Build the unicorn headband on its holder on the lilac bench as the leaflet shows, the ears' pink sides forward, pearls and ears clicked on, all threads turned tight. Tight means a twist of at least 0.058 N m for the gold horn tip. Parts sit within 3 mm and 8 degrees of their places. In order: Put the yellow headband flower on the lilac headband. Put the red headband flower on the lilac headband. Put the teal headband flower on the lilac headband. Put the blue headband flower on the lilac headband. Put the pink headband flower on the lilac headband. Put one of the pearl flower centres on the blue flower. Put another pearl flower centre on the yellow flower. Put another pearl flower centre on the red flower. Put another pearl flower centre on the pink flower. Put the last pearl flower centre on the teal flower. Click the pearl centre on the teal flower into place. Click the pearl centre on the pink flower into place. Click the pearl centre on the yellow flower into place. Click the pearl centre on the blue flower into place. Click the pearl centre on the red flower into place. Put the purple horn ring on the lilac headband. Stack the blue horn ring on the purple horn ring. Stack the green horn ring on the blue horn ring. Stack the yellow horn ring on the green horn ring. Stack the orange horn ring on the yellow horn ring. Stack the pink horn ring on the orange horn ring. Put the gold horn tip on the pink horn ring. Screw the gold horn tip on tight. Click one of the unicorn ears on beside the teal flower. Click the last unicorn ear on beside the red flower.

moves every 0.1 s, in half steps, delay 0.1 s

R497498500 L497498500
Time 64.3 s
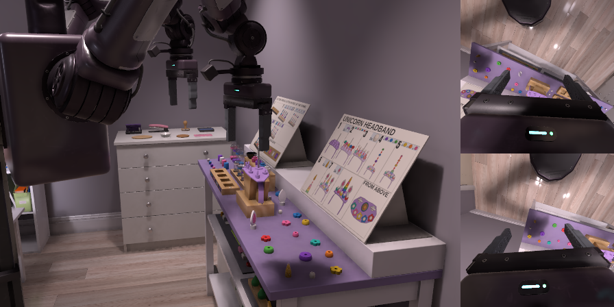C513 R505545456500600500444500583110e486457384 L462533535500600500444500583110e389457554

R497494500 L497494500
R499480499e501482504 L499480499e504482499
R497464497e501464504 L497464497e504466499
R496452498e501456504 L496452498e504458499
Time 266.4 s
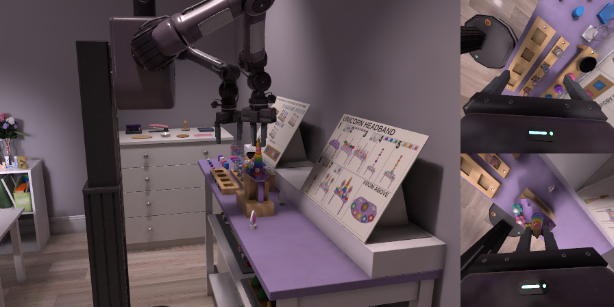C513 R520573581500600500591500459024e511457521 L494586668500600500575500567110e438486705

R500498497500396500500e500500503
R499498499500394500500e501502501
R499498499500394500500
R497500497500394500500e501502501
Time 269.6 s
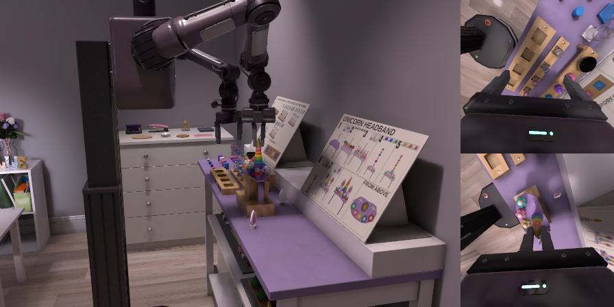C513 R520573581500600499597500475014e514465517 L494586667500600500575500567110e438486705

R500502497501604499500
R500502497501606499500e506522492
R500502497500606500500
R497502497500604500500
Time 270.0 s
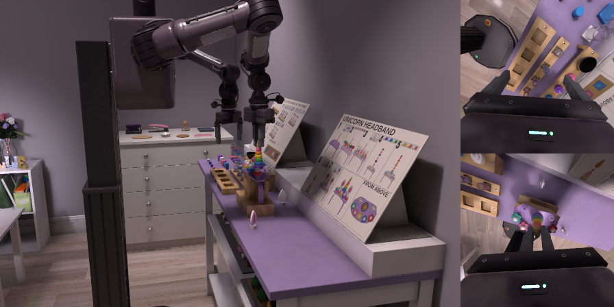C513 R520573581500600500550500413014e516470515 L494586667500600500575500567110e438486705

R497502497500604500500
R497502497501604501500
R499502496501604501500e501508499
R500502497500606500500e500496503
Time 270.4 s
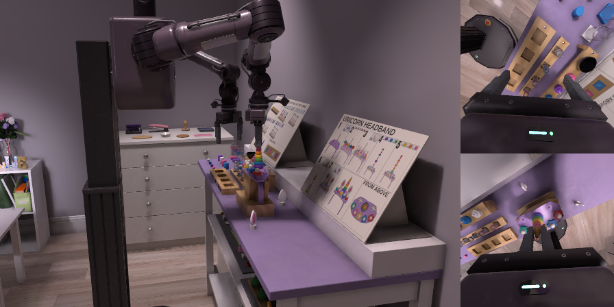C513 R520573581500600500474500403014e517476513 L494586667500600500575500567110e438486705

R497502497499606499500
R497500497500606500500e500500506
R500500497500606500504
R499500496500604500500e501508501
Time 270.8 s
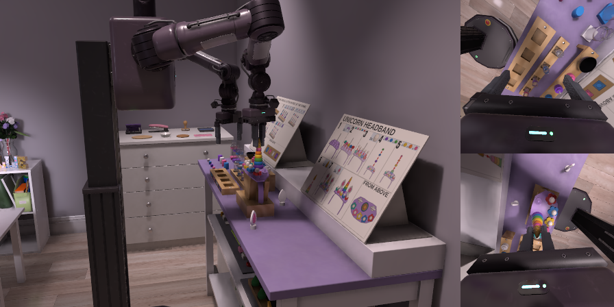C513 R520573581500600500413500451015e517475513 L494586668500600500575500567110e438487705

R499500496500604500500e500498503
R499500496500604500500
R499500499500604500500e501502504
R499500499500604500500e500494506
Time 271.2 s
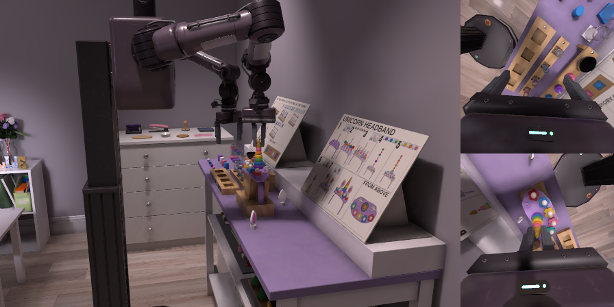C513 R520573581500600500404500528015e517476512 L494586667500600500575500567110e438486705

R499500499500604500500
R497500497501596499510
R497502497500560500508e503514497
R497500497500522500500
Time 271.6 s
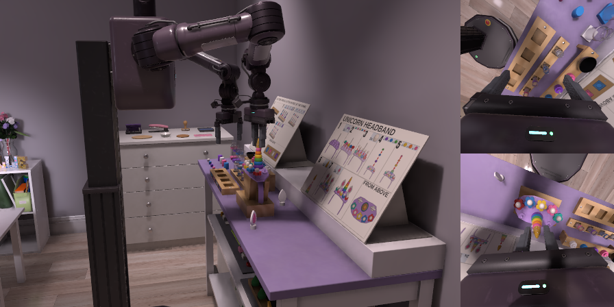C513 R520573581500600500446500584025e518478512 L494587668500600500575500567110e438486705

hold
hold
hold
hold
hold
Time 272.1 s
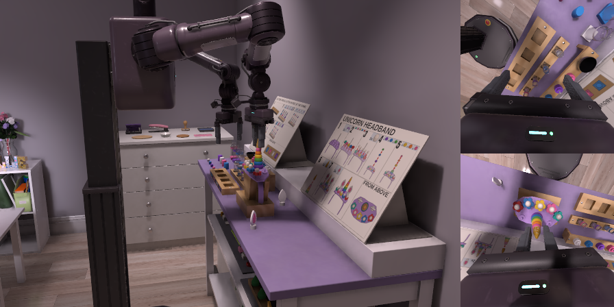C513 R520573581500600500450500587024e518478512 L494586668500600500575500567110e438486705

R500474497
R499452499e492462497
R499448499e487448504
R506458500500500503500e490462507
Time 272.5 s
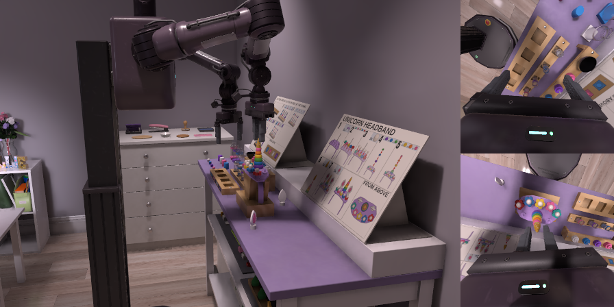C513 R521566581500600500450500587024e517474512 L494586667500600500575500567110e438486705

R528486507498504507500
R550514514494510511500
R567536520491512514500
R575550523492512515500
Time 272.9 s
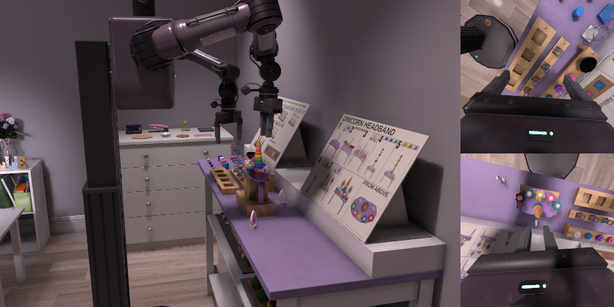C513 R529565584494600497454500589024e516471516 L494586667500600500575500567110e438486705

R564568520495512513500
R545584513497510508500
R524594505
R511600501500502500500
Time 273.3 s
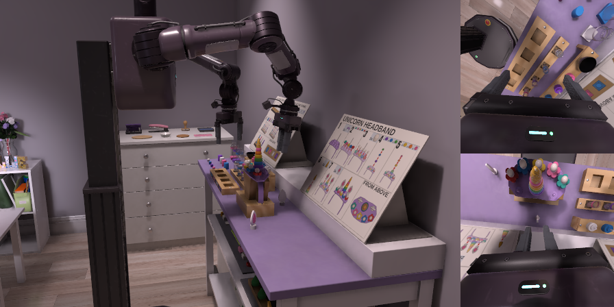C513 R541579588484599494461500592024e518482531 L494587668500600500575500567110e438486705

R504604499
R500602497
R497582497
R497558497
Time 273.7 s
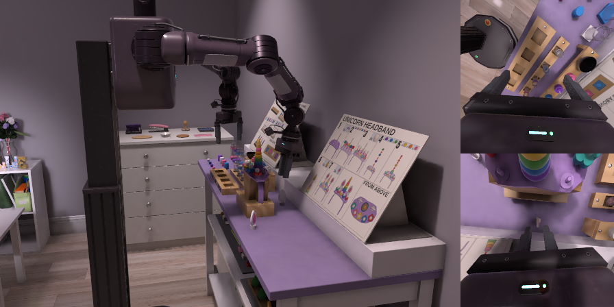C513 R543605588483598493462500592024e518497538 L494586667500600500575500567110e438486705

R497530497
hold
hold
R499496499500500500500
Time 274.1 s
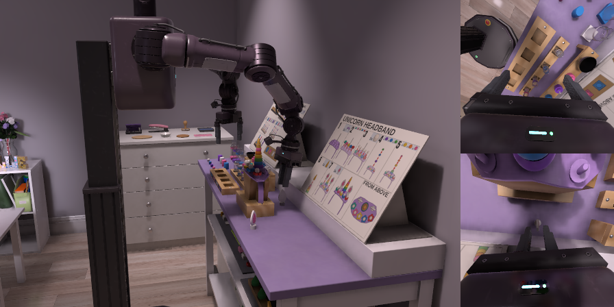C513 R543610588484598494462500592024e517502540 L494586667500600500575500567110e438486705

R499498499
hold
R497502497
R497514497500502500500
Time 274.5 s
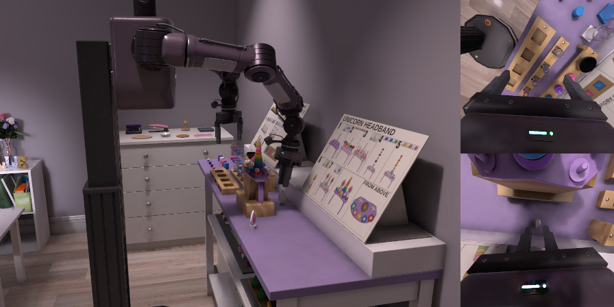C513 R543610588484598493462500592024e517502541 L494586668500600500575500567110e438486705

R497528497500504500500
R496542498500506500500
R497552497500508500500
R497548497
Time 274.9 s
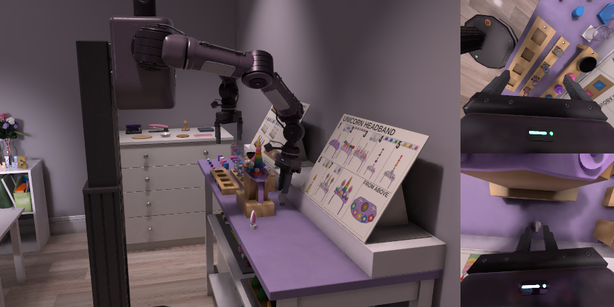C513 R543618588483598494465500594024e515507543 L494586667500600500575500567110e438486705

R497536497501502499500
R496518498501502499500
hold
hold
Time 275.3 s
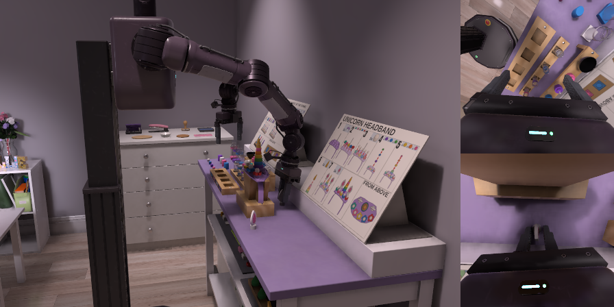C513 R543625589483598495467500595024e512513546 L494586667500600500575500567110e438486705

R499498496500500500476
hold
hold
hold
hold
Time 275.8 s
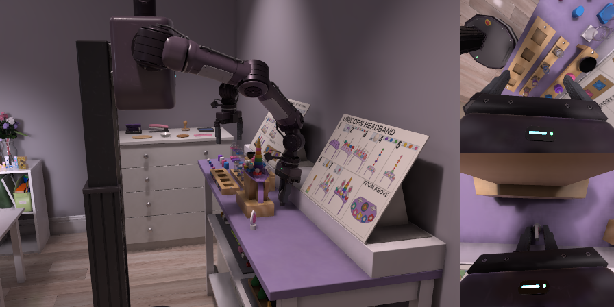C513 R543625589483598494467500595024e512514546 L494586668500600500575500567110e438486705

hold
hold
hold
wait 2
R497474497500498500500
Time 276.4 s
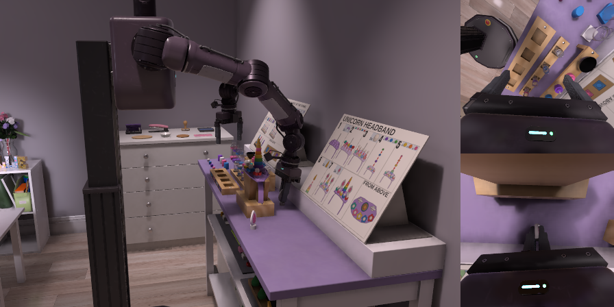C513 R543625589483598494467500595005e512514546 L494586667500600500575500567110e438486705

R497450497500492500500
R497436494500474500500
R496428493500454500500
R497420494500444500500
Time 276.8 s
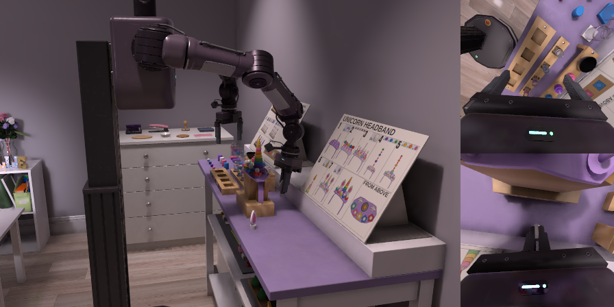C513 R543614588485598492454500589005e515507543 L494586667500600500575500567110e438486705

R499418496500442500500
R496420496500442500500
R492424497499442501500
R479432500499440501500e494436508
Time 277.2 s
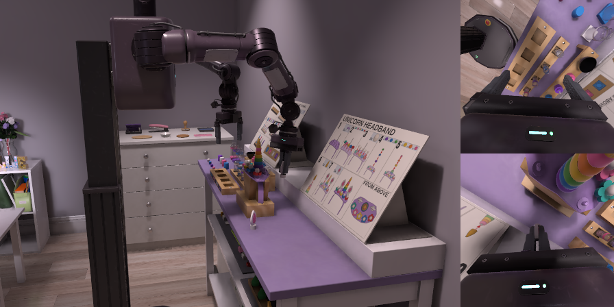C513 R543596588490599487420500560005e517492541 L494586668500600500575500567110e438486705

R463444507500440500500e491438508
R447456510500442500500
R436464513500442500500
R433470515500444500500
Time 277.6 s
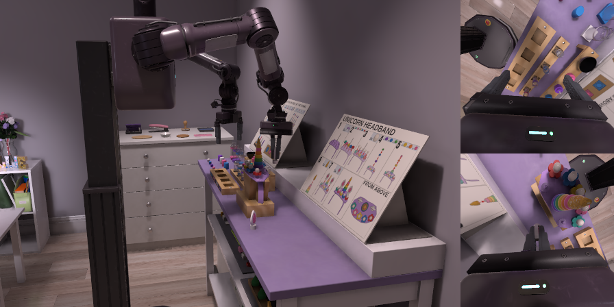C513 R534585590497598483402500518005e516478541 L494586668500600500575500567110e438486705

R436474515500448500500
R449480512500458500500
R466486507500472500500
R482492501500486503500
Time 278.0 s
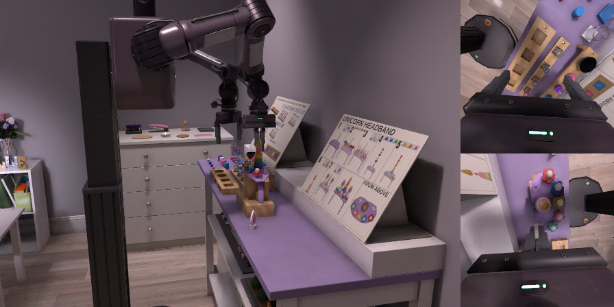C513 R522580594504598483402500482005e514471543 L494586668500600500575500567110e438486705

R493496498
hold
hold
R499508493
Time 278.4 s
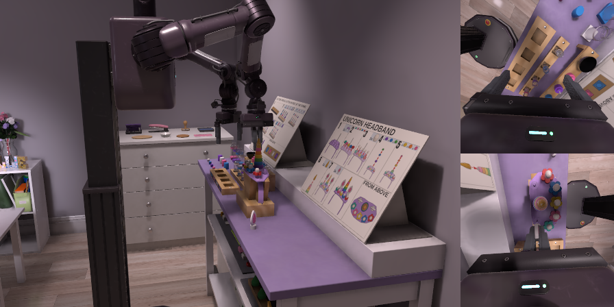C513 R520579594503598483402499478005e513470543 L494586667500600500575500567110e439486705

R499516490e501508504
R501518489e501508504
R501518489501500499500e503510500
R500518492
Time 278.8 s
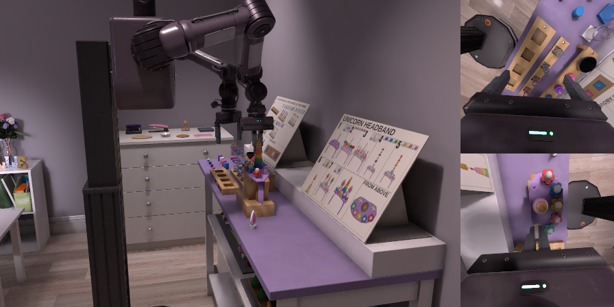C513 R521583592503598483402499478005e514471543 L494586668500600500575500567110e438486705

R499516493
R497514497
R499512499
R499510499
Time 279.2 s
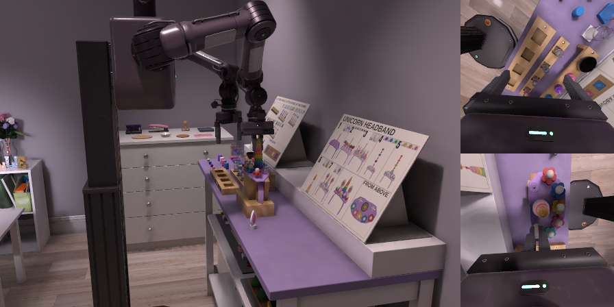C513 R521587592503599483402500479005e514474543 L494586667500600500575500567110e438486705

R499508499
R499510499
R497512497
R497516497
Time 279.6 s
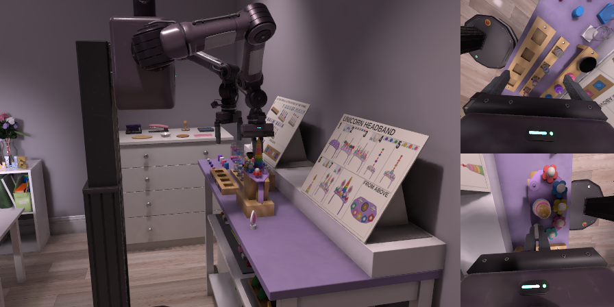C513 R521588592504598483402500479005e514475544 L494586667500600500575500567110e438486705

R497524497
R497528497
R497534497
R497536497
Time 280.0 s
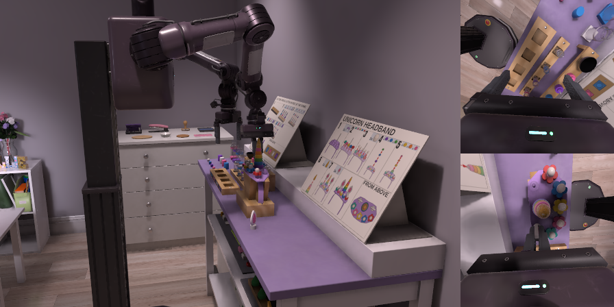C513 R521589592504598482402500479005e514476545 L494586667500600500575500567110e439486705

hold
hold
R499524496
R499514496
R499506496
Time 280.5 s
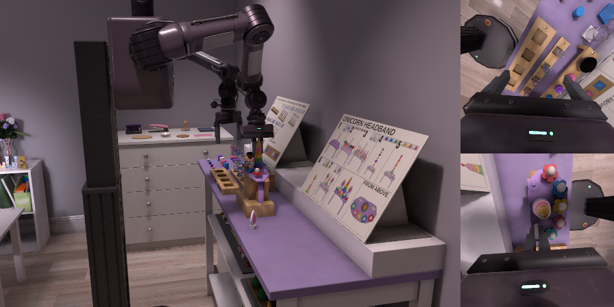C513 R521589592504598483402500479005e514476545 L494586667500600500575500567110e439486705

R499500496
R499498496
R496498496500500500511
R496498496
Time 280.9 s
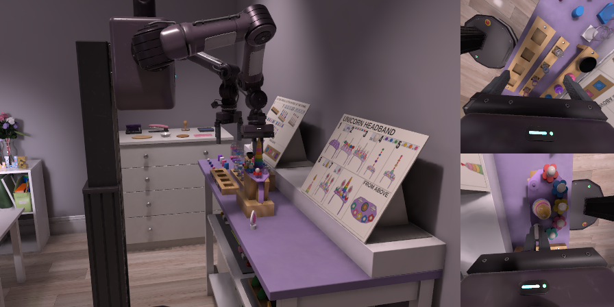C513 R521589592503599483402500478005e515476544 L494587668500600500575500567110e439487705

hold
hold
hold
hold
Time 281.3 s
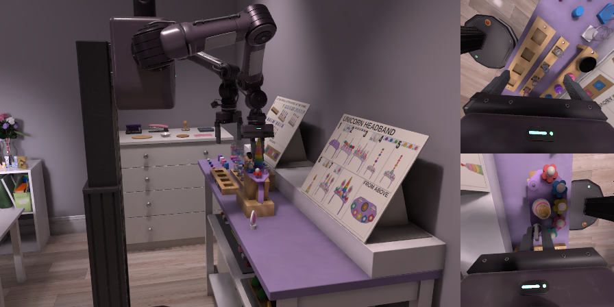C513 R521589592503599483402500478016e515476544 L494586668500600500575500567110e438486705

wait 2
R499474499e496482501
R499446499e492464494
R500420497e489452485
R496404493500500500506e487444477
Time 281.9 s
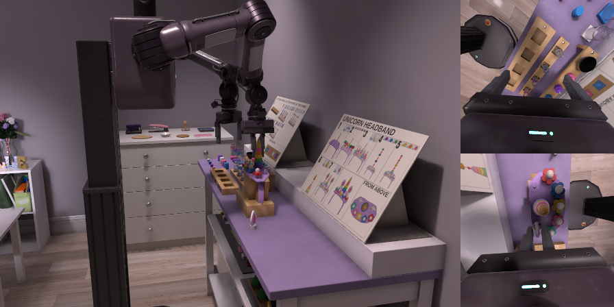C513 R521583592503599483402500478016e514471543 L494586668500600500575500567110e438486705

R495402483501506499500e487444465
R493416466503514500500
R491444440504524502500
R490476417507532502500
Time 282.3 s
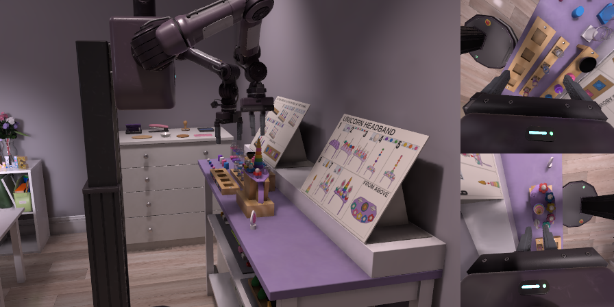C513 R520563589503599484401500483022e511459533 L494586668500600500575500567110e438486705

R487498409508534500500
R486508407508534500500e495508402
R487512409508536500500
R487512412507536499500
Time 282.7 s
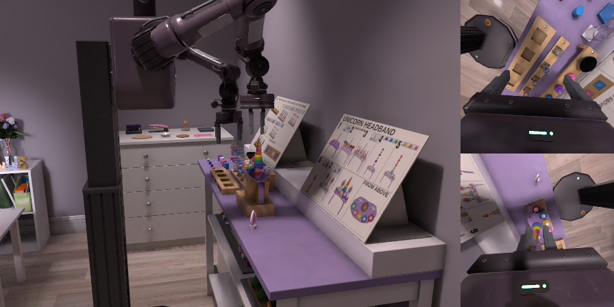C513 R518561570499599490400500509022e511459510 L494586667500600500575500567110e438486705

R487512412507536499500
R487514412507536499500
R488528413506534497500e462530410
R491546422506530497500e464536425
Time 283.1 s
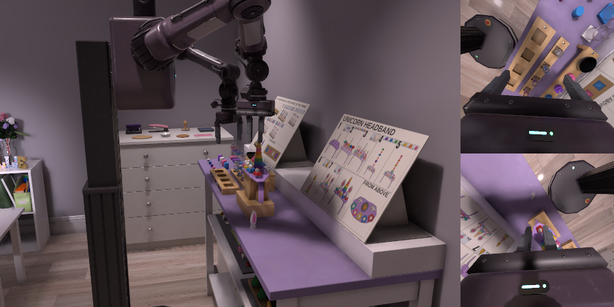C513 R515564550498600497407500536022e505465486 L494586668500600500575500567110e438486705

R493570444503522497500e484556450
R494592467501512499500e504578475
R498602486e515586489
R499604496500502500500e520580507
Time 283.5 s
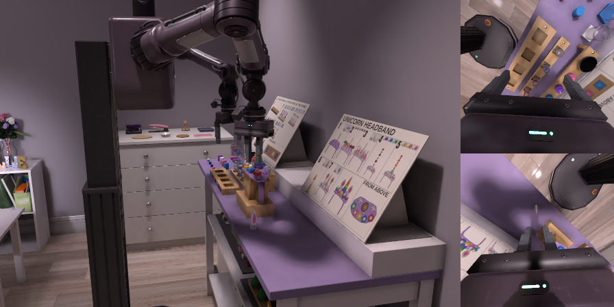C513 R514579538499600500414500552022e500477473 L494586667500600500575500567110e438487705

R499604499e520564516
R497600500e515566513
R497582500
R499558499
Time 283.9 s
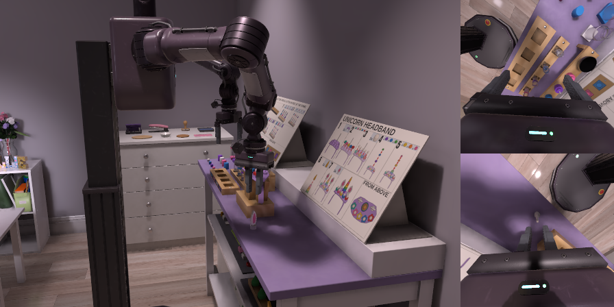C513 R514602537499600500415499552022e504493475 L494586667500600500575500567110e438486705

R500530500
R497508500
hold
hold
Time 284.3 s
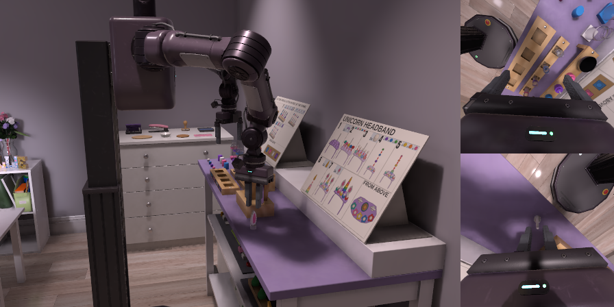C513 R514611537499600500415500552022e505498477 L494586667500600500575500567110e438486705

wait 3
R499498501
hold
hold
R499500499
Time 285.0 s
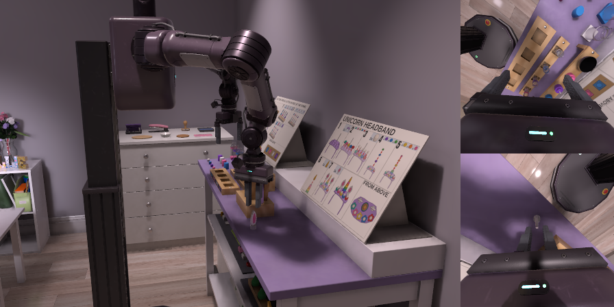C513 R514611537499600500415500552022e505498477 L494586667500600500575500567110e438486705

hold
R499508499
R499522499501502499500
R497538497
R497550497500504500500
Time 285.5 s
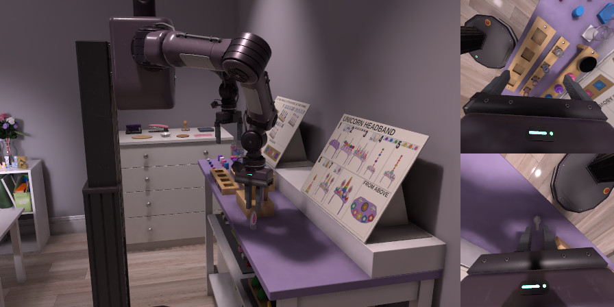C513 R514614537500600500415500553022e505499478 L494586667500600500575500567110e438486705

R499550499
R499542499e501530510
R497528500e497528506
Re496518501
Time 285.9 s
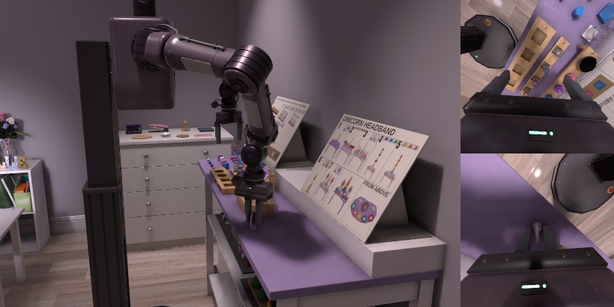C513 R514624537499600500416499554022e506506480 L494586667500600500575500567110e438486705

R499500499
hold
R499498499500502500478
hold
